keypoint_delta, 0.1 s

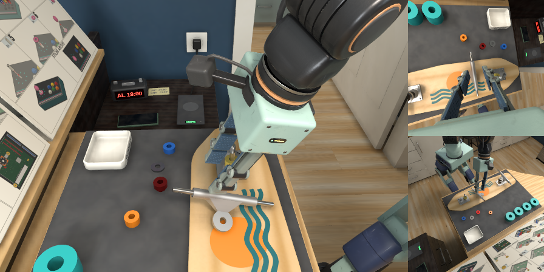R 23 335 328, -30 92 25, -11 -30 95, 39. Base. Camera 466, 0 64 77, 100 0 0

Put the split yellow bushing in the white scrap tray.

R501495541531506479499513472
